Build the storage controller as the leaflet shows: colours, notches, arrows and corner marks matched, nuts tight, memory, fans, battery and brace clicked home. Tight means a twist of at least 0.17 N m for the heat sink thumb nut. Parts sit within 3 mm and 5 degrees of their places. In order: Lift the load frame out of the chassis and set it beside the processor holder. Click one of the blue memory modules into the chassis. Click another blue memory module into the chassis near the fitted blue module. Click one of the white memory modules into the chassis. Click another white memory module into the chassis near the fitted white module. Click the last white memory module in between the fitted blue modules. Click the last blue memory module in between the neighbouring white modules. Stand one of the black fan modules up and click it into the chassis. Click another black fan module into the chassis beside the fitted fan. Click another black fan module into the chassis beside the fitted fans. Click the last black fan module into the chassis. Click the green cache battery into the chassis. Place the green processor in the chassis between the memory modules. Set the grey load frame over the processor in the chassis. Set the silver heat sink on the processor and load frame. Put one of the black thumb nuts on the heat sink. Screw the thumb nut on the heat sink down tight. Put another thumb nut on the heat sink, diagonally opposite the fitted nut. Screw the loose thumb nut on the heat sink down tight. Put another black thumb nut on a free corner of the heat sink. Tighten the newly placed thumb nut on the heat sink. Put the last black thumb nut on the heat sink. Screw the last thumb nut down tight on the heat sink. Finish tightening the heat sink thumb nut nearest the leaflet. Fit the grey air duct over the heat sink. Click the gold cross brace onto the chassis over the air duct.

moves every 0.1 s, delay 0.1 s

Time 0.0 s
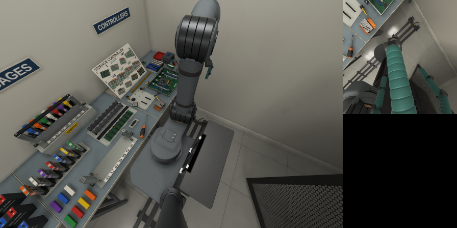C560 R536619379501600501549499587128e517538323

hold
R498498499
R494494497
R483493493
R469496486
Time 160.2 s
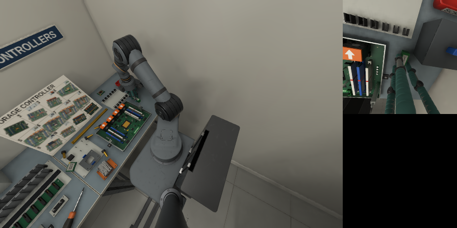C560 R428683393500600501457499590033e458568363

hold
R499494500
R499486500
R500476499500501500500
R502467495500503500500
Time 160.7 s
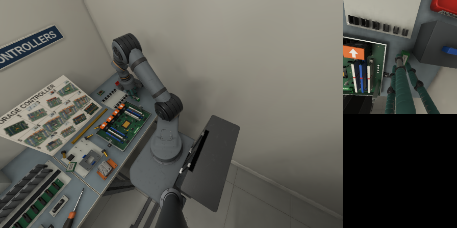C560 R428679393500600501457499590033e458566362

R503464487500508500500
R504468477499514500500
R505479463499523499500
R508490452499531499500
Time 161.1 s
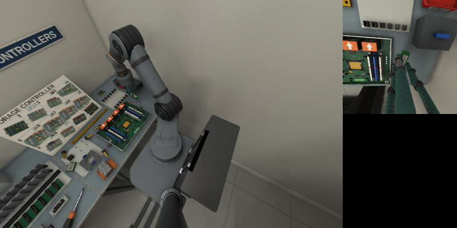C560 R430664383499600501479499598033e465554352

R509496446500534499500
R510499445499535500500
R509500445498536500500
R509500445498536499500
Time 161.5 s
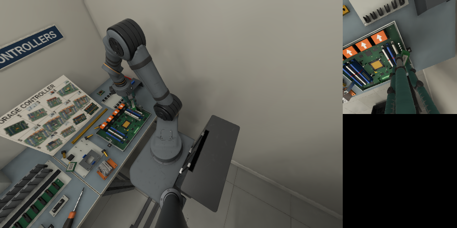C560 R433663363499600502525499597033e468547342

R509500444499536499500
R509501445499535499500e509494476
R508505450499533500500e507501481
R508512457499529500500e502505485
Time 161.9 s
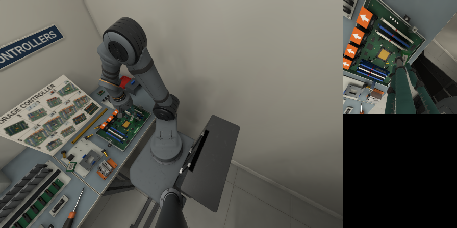C560 R437663338500600501571499571033e472543330

R505523472498519500500
R502531486498510500500
R499526495e486517499
R500517499e494514500
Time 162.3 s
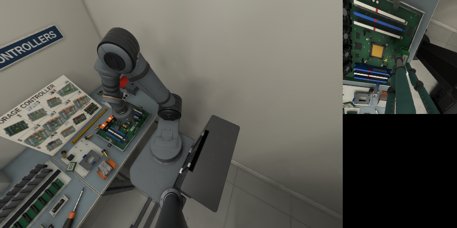C560 R439674327500600500586500551033e467547325

R502507500
hold
hold
hold
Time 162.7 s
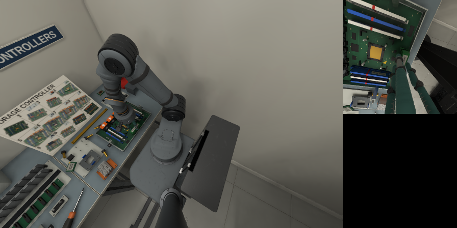C560 R439677327500600499586501551033e465550325

hold
hold
hold
R500503499501500500500
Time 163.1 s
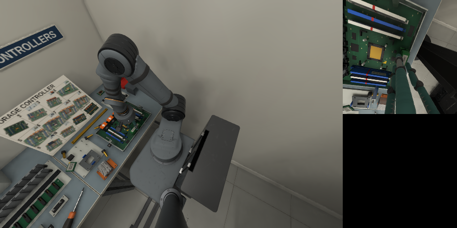C560 R439677327500600499586500551033e465550325

R500506498
R500508499
R501509500
R501509500
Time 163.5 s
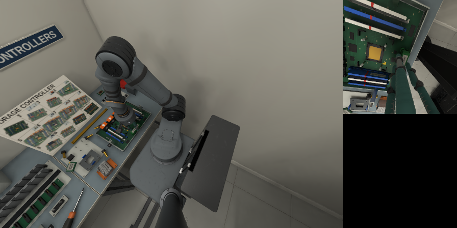C560 R439680327500600500586500551033e463551325

R500510500
R500511500
R500514500
R500515500
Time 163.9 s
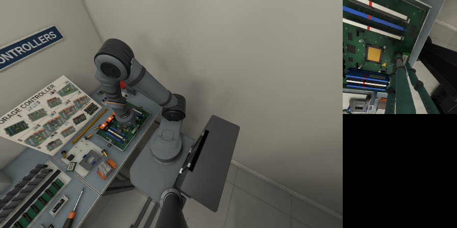C560 R438681327500600500586500551033e460553325

hold
hold
R500511500500500501500
R500506500
R500502500
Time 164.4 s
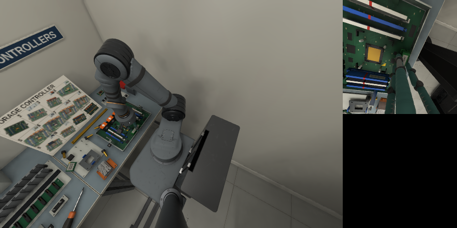C560 R438681327500600501586500551033e460553325

R500498500
hold
hold
hold
R500498500500500500510
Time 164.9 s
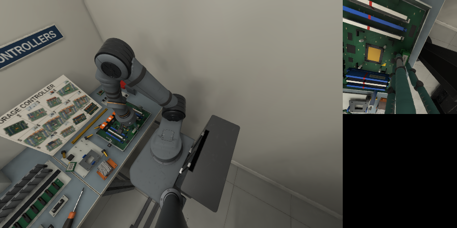C560 R439681327499600501586500551033e462553325

R500498500500500500509
hold
hold
hold
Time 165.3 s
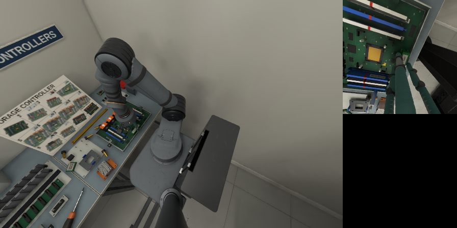C560 R439681327499600501586500551042e462552325

hold
hold
hold
R500494500
R500486500
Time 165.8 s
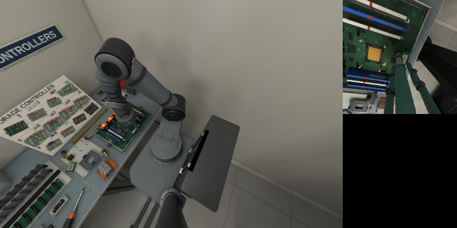C560 R439680327499600501586500551042e463552324

R499475498
R495467496500500500508
R487465491
R479468486
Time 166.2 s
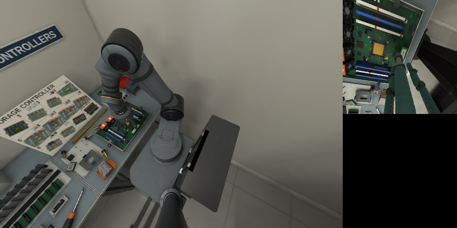C560 R437668326499600501586501551044e469546324

R467478478
R457487471
R452495467
R451499466
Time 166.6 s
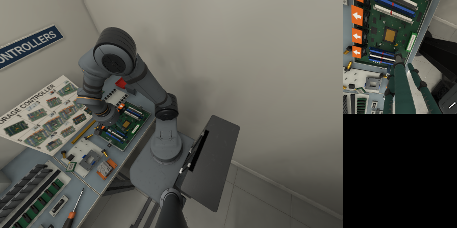C560 R422659315499600501586500551050e466544320

R453501467
R453501467
R452500467e462517481
R452500467501500500500e462518479
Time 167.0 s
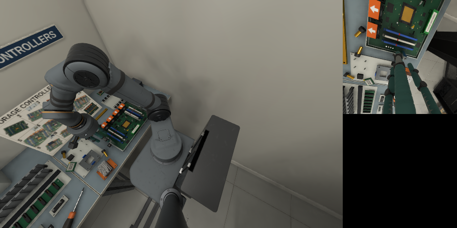C560 R401660301500600501586499551050e448549312

R453500468e464517479
R453501468
R453501468
R452500467
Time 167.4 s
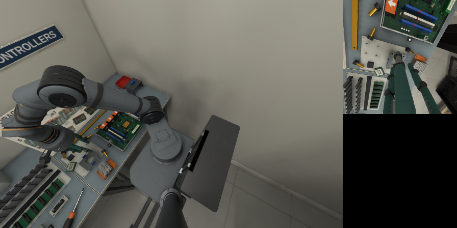C560 R380660287501600502586498551050e431558303

R453501467
R454504468
R459513472
R467524478500499501500
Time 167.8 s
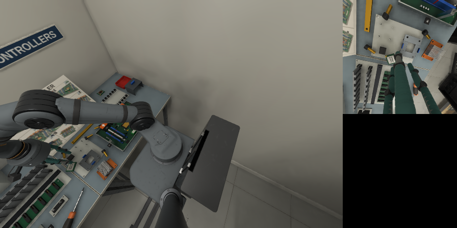C560 R357662271502600502586498551050e409570288

R479532487
R489534494
R496527499500500502500
R499518501
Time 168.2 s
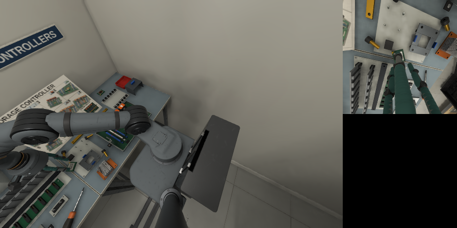C560 R351676267501600502586498551050e402580283

R501508501
hold
R500500500
hold
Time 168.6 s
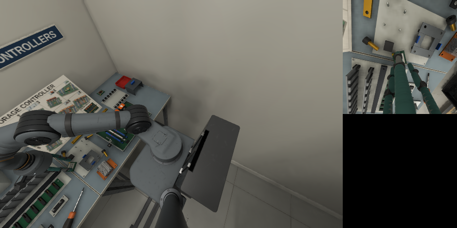C560 R351678267500600502586499551050e402581284

hold
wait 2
R500506500500500501500
R500512500499500501500
R501514500499499501500
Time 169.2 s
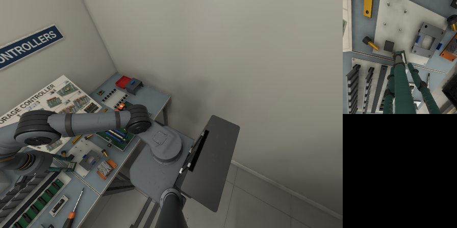C560 R351679267500600502586499552050e402582284

R500512501499499502500
R500507500
hold
hold
